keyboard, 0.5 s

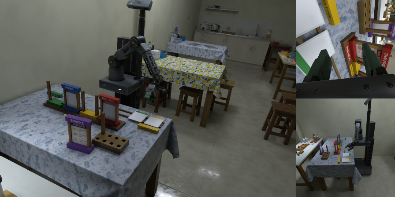R 55 667 1419, -34 60 -72, -25 -80 -54, 61. Base. Camera 839, 3 42 91, 100 -8 0

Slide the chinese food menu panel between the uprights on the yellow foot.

> d81 f72 w33 k16 j8
